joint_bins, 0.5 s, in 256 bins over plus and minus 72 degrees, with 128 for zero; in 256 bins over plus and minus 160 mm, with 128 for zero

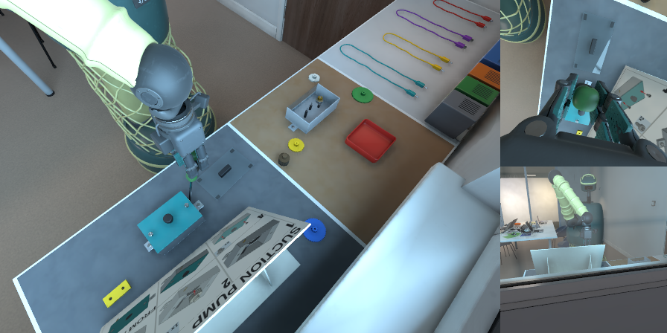R joints 149 24 9 110 -40 -47 -55, 696 -320 164, 0 -4 -100, 98 -17 1, 32. Torso joints 531. Camera 960 -454 645, -28 37 -89, 80 60 -1

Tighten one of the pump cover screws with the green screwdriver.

130 124 124 128 125 125 129 61 128
